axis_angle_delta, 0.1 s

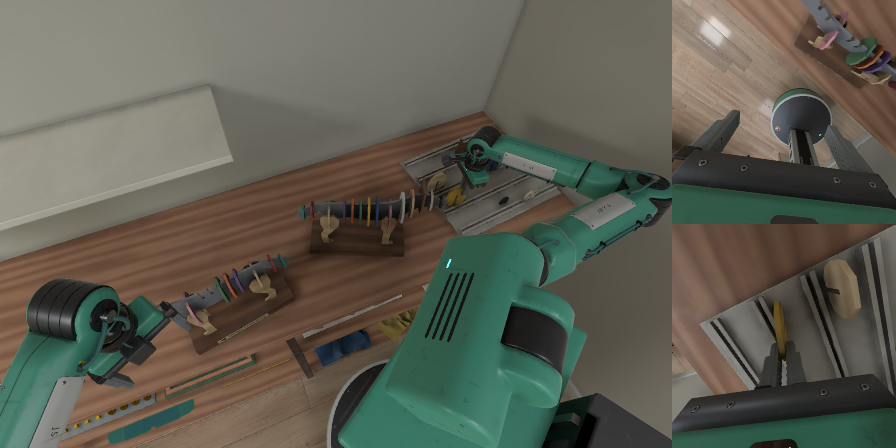R 272 -648 86, 0 1 -100, 77 -64 0, 7. L 477 252 380, -1 0 -100, 0 -100 0, 110. Base. Camera 122 159 994, 37 -41 -83, -78 -62 -4

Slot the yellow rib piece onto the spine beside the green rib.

right position: 0.0 0.0 0.0; rotation: -1.00 -0.03 0.04 0.1; gripper: 0.0
left position: 0.0 0.0 0.0
base: 0.0 0.0 0.0
